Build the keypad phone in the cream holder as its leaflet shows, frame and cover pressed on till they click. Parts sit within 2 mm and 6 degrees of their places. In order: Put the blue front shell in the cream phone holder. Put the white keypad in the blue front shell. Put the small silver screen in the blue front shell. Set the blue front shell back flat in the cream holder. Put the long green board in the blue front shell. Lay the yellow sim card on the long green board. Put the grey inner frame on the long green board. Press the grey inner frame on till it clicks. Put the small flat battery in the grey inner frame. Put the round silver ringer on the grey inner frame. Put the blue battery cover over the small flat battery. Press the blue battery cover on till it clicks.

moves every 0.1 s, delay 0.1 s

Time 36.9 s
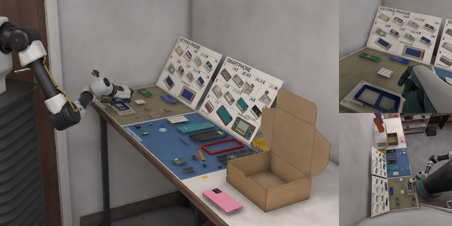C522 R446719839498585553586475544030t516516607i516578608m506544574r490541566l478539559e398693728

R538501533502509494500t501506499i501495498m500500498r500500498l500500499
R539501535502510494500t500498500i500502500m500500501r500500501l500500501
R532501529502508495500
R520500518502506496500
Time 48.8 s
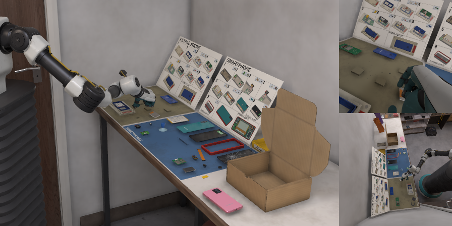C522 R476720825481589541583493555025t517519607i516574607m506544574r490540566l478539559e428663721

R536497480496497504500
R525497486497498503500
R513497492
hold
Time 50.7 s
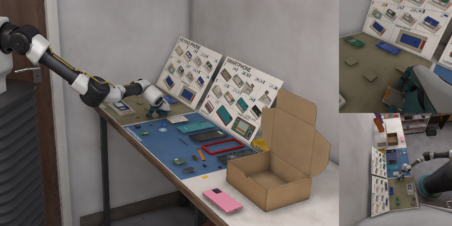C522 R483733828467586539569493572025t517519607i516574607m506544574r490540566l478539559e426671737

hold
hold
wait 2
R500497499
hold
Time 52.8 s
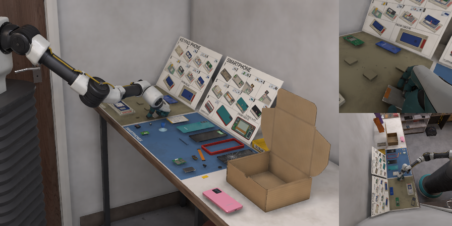C522 R484733827468586539569493572025t517519607i516574607m506544574r490540566l478539559e426671737

hold
Rt500504500i500495501
hold
hold
Ri501495500
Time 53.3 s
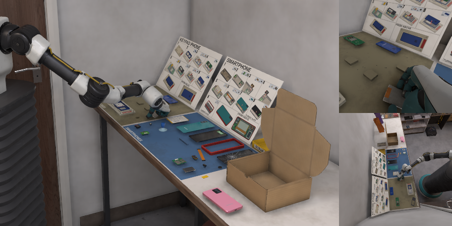C522 R484733827468586539569493572019t517522607i517570608m506544574r490540566l478539559e426671737

Rt500499499i500498499
Ri501497498m500500499
Rt500502499i501496498m500500497r500500497l501500497
Rt500503499
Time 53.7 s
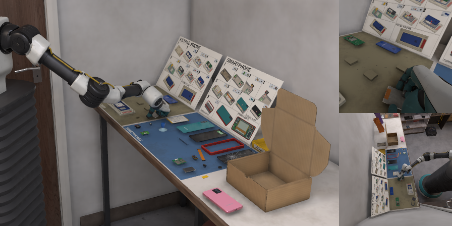C522 R484733827468586539569493572020t517521606i517568607m506544574r490540566l478539559e426671737

Rt500504499m500500497r500500497
Rt500502499i500497500m500500497r500500497l501501497
Rm500500497
Rt500501499m500500497r500501498l500501498
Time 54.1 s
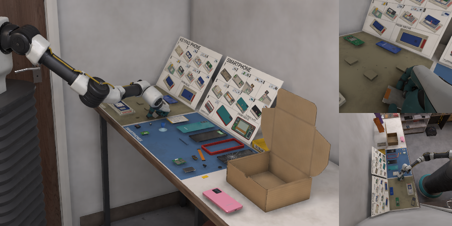C522 R484733827468586539569493572019t517522607i517569608m506544570r490540562l479540555e426671737

hold
hold
R497488501
R494477502
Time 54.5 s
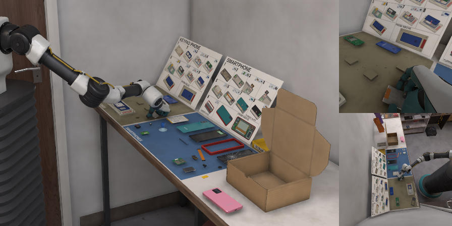C522 R484733827468586539569493572019t517522607i517569608m506544567r490541560l479540554e426670737

R485468506498502499500
R473468510496504499500
R463478514495507498500
R459489516494510498500t500502499i501496498
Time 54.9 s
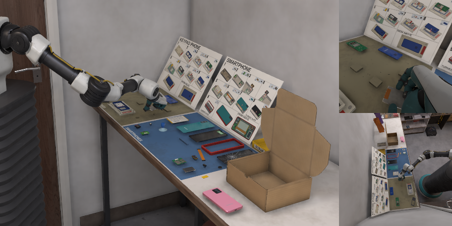C522 R477722830470588537571495570019t517522607i517569609m506544567r490541560l479540554e427668729

R455497518493512498500i501495498r499501499
R450498521492514497500t500503499m500501498r499501498l500501499
R447499523492515496500i501494497l500501498
R448502522492514496500m500500497r500501498
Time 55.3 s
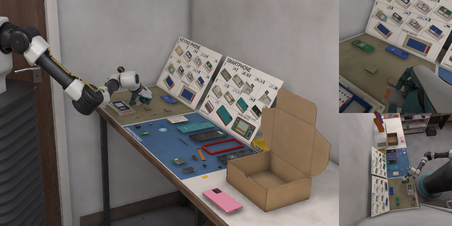C522 R460721837479592532582498558019t517522607i517569608m506544566r490542559l478541554e414683734

R455507519492512497500m500500498r500501498l500501498
R472513512m500500498r500501498
R487516506497503499500
R497511500i500495498m500501499
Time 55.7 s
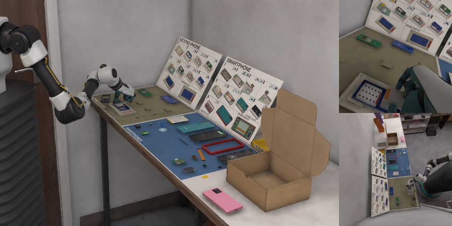C522 R445724842487595527589499546019t517522607i518568608m506544564r490543557l478542551e397695745

R499504500t499501498i500497499
Rm500500502r500500502l501499501
Rm500499503r500499503l501499502
Rt500501499m500499504l501499503
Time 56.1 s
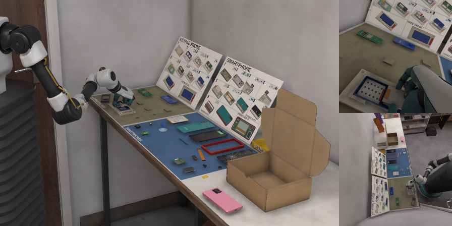C522 R445727842487596527589499546019t517522606i517569608m506545564r490542557l478541552e396695745

R499499500501500501500r500499502
R499501499503499502500
R500503499504499502500
R500504499505499501500
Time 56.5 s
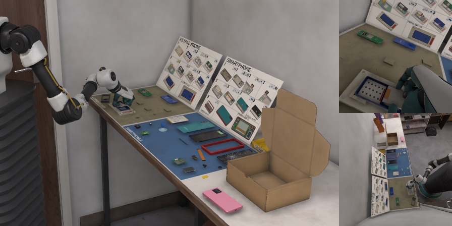C522 R445727842485595529589500546019t517522606i517569608m506544567r490541560l479541554e397695744

R499503499
hold
hold
R499499500500500501500
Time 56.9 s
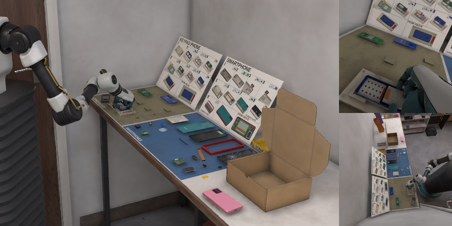C522 R445729842485593532588499547019t517522606i517569608m506544567r490541560l479541554e397695742

hold
hold
R500498500
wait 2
R499499500
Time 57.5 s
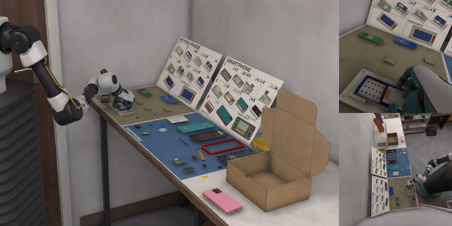C522 R445729842484593532588499547019t517522606i517569608m506544567r490541560l479541554e398694742

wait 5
R500499501
hold
hold
hold
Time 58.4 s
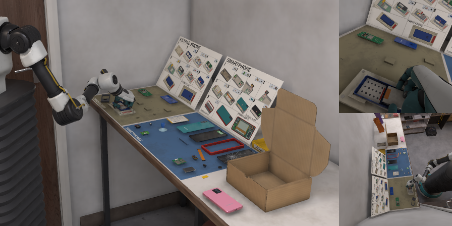C522 R446729843484593532588500547019t517522606i517569608m506544567r490541560l479541554e398694742

Ri501498500
Rt500501500i500499500
Rt500498500i500502500
Rt499496500i499504499
Rt499495500i499504500
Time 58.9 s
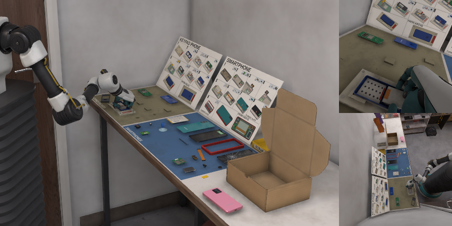C522 R446729843484593532588499547020t517522606i517569608m506544567r490541560l479541554e398694742

Rt499497500i499505500m500500501r500500501
Rt500499500
hold
R496498498499500500500
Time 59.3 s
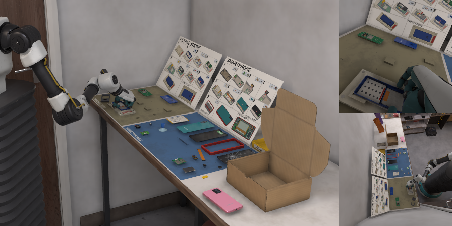C522 R446729843484593532588499547026t516518606i516575608m506544568r490541561l479541554e398694742

R487496495494500502500
R479495492490499503500t500501500m500500501l500499501
R478500492489499504500r500499501
R480506493492500503500i501489498m500500501
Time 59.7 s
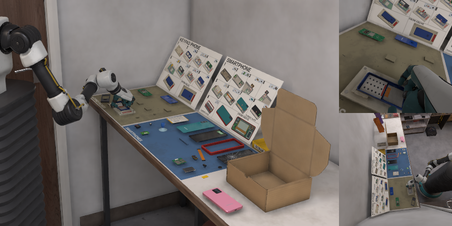C522 R442728841482595524588505547032t516519606i515587610m506544568r490541561l478540555e396695744

R485509494495500503500i502481497r500500501l500500501
R488510494i503476496
R490510492i504470496
R489510491i504467494
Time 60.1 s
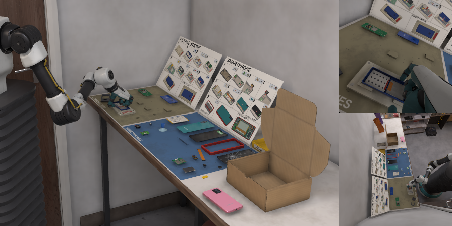C522 R440728840482596520588506547035t517519606i515595609m506544569r490541562l478540556e395696745

R488510491i504464492
Ri504461490
R489509495i504459489
R490509498i504459488
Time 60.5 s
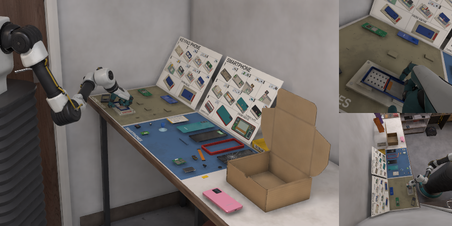C522 R440728839482596520588506547035t517519606i516595609m506544569r490541562l478540556e395696744

R490509501
R490509501
Ri506462490
hold
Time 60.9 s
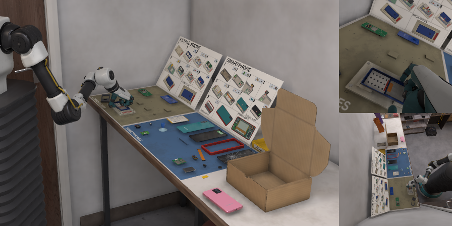C522 R441728841482596520588507547033t517519606i514591606m506544569r490541562l478540556e394696747

hold
R490500495501500501500
R493493492505499500500
R498489487510499496500
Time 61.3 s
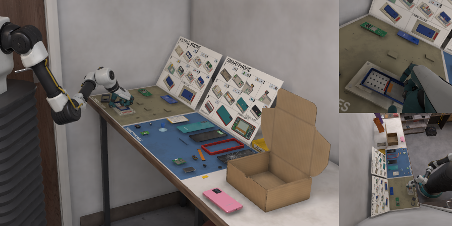C522 R441728841483596521588506547033t516519606i514590607m506544569r490541562l478540556e395696744

R502490481514499494500
R505496477516500493500
R508500477516500493500i501487498
R511498483515500493500i499499504
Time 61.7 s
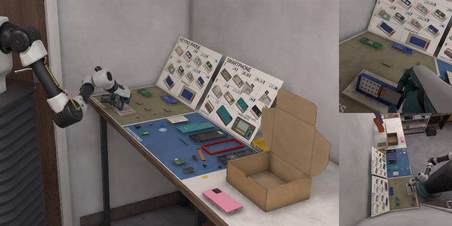C522 R443722836491591539587488547016t516519606i520556596m506544569r490541562l478540556e401691727

R510497489513499494500i498504506
R505496495509499497500i497509506
Ri497515507m500500502r500500502l501500501
Ri497515505l501499502
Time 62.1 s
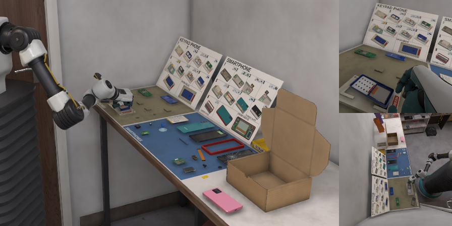C522 R447721832496585552586476546018t516519606i519561603m506544569r490541562l478540556e403687718

Rm500500502r500500502l501499503
Ri499505501m500499503r500500502l500500502
R499501506498502500500t499494504i499508504l500500501
R498504517495505501500m500500503r500499501l500500501
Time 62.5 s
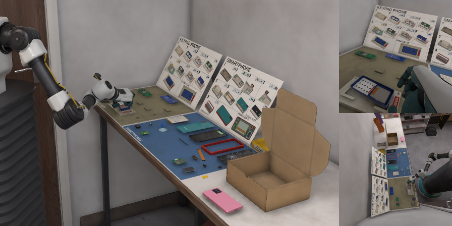C522 R447721832496585553586476545025t516519606i516574607m506543572r490541565l479539559e403688719

R495506528493507503500t499495503i499505503r500499501
R493507533491508504500
R493507532491508504500
R494506530492508504500
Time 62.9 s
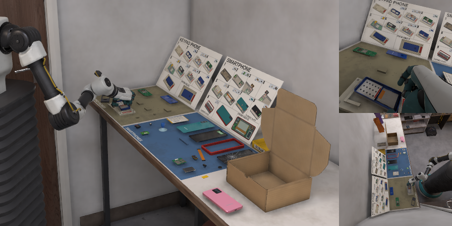C522 R446724842497589545590483539034t515513610i515580611m506544574r490540566l479539560e392697739

R496504522494506503500
R497501512
hold
hold
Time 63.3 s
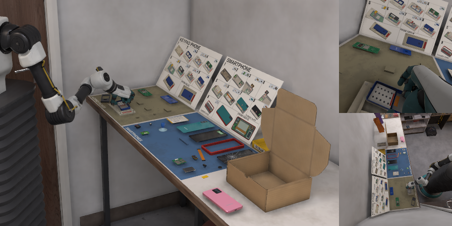C522 R444726849497592539593489534034t515513610i515580611m506544575r490540566l479539560e388698750

hold
hold
R500504499499501500500
R500509499499501501500
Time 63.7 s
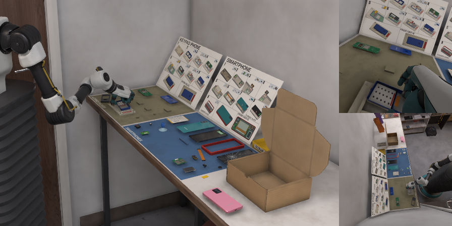C522 R444726849497592538593489534034t515513610i515580611m506544575r490540566l479539560e388698750

R500508499
hold
hold
hold
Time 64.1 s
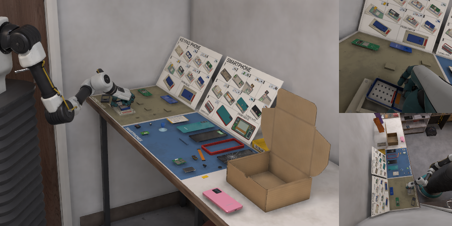C522 R444729849496592538594490533034t515513610i515580611m506544575r490540566l479539560e388698750

Rt501504497i501495497
hold
Ri501496497
Rt500503499i500498499
Rt500502499i500498499
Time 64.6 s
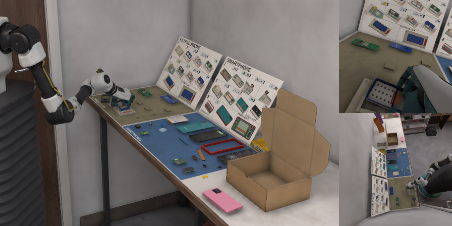C522 R444728848496592538594490533028t516517607i516576608m506544575r490540566l479539560e388698750

Rt500504499i501496499m500500498r500500498l500500499
Rt500506498i501494498m500500497r500500497l501500497
hold
Rm500500497r500500497
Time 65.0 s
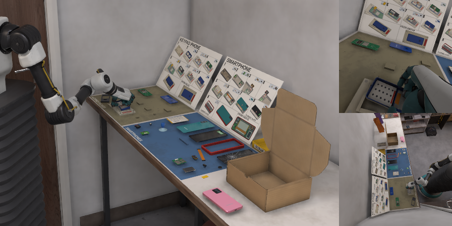C522 R444728848497592538594490533027t517518607i516576608m506544572r490540564l479539557e388698750

Rm500500497r500500497l501500497
Rm500500497
Rm500500497r500500497
R499496500m500500497r500500497l500500498
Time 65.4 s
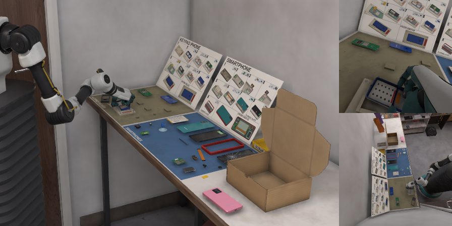C522 R444729848496592538594490533027t517518607i516576608m506544569r490540561l480539555e388698750

R499493500499498501500
R498492499497496504500m500500497r500501498l500501498
R497494499495493508500
R495495499494491510500m500500497r500501498
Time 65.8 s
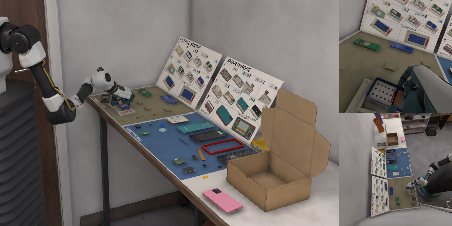C522 R444727848490593534592496538027t517518607i516576608m506544565r491540558l479540552e391697750

R495495500494491509500m500501498r499501499l500501499
R496497499495493506500
R498498499497496503500
Rr500501499l500501499
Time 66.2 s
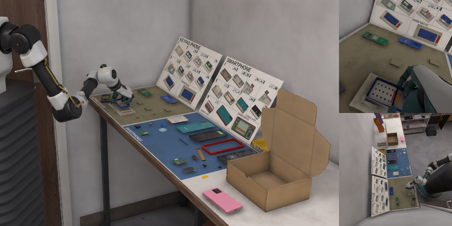C522 R442726848479594527588507546027t517518607i516576608m506545563r490541557l479541552e396695751

R499498500
hold
Rr500502499
R499500500
R499502500
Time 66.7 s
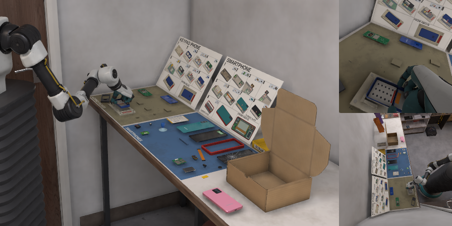C522 R442726848479594526588507547027t517518607i516576608m506545563r490543556l478542551e396695751

R499504500
R499504500
R499504500499500500500
R499503500
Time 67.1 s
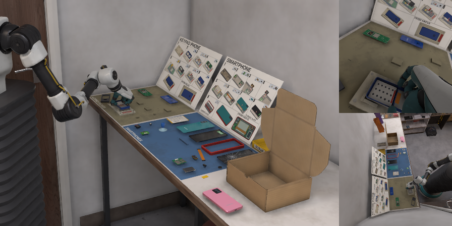C522 R442729848478594526588507547027t517518607i516576608m506545563r490543556l478542551e395695752

hold
R498501501501500500500
R498502500503500501500
R498503499504500502500
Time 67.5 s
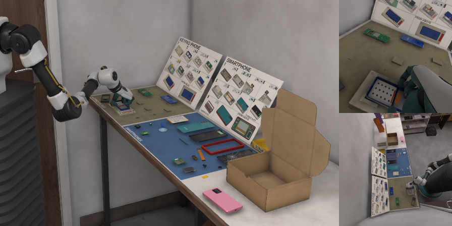C522 R442729848478594527588507547027t516518607i516576607m506545563r490543556l478542551e395695751

R499503499503500502500
hold
hold
R499498500
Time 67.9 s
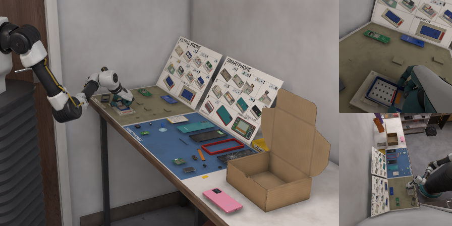C522 R442730848477593530588507547027t517518607i516576607m506545563r490543556l478542551e396695750

R499495500499500500500
R499492500496500499500
R500490500494500498500
R499492500494500499500
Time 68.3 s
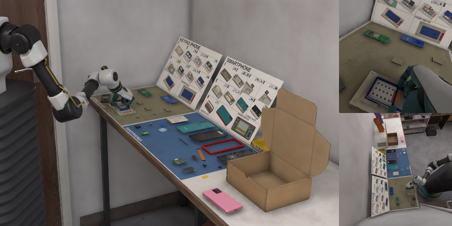C522 R442728848478594525588508546027t517518607i516576607m506545563r490543556l478542551e396695752

hold
hold
hold
R499500500500499499500
R499503500
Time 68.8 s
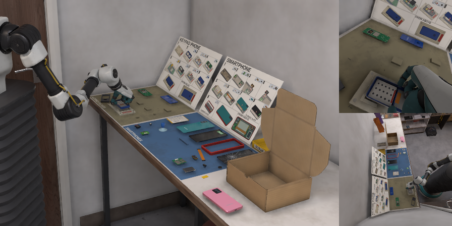C522 R442727848478595523588509547027t517518607i516576607m506545563r490543556l478542551e396695753

R499504500499500499500
R499503500
R498502501
R498502501
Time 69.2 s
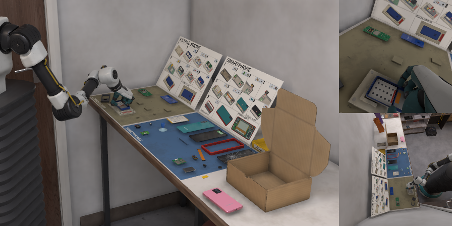C522 R442729848479595522588509547027t517518607i516576607m506545563r490543556l478542551e395695754

R498503501503500501500
R499501500505500502500
R499500499504500502500
hold
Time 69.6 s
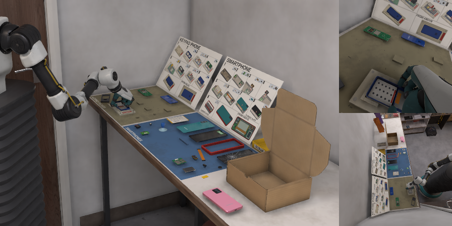C522 R442730848477594526588508547027t516518607i516576607m506545563r490543556l478542551e395695752

hold
R499497500
R499494500
R499492500500500499500
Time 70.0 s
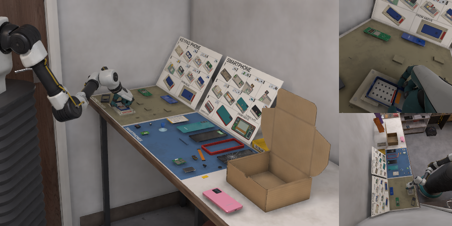C522 R442729848477594526588509547027t517519607i516576607m506545563r490543556l478542551e395695752

R500492499499500499500
R500493499
R500493499499499499500
R499494500
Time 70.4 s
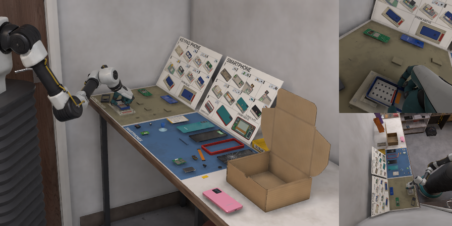C522 R442727848477594525588508547027t517519607i516576607m506545563r490543556l478542551e396695752

hold
hold
hold
R499501500498501499500
R498504500497501498500
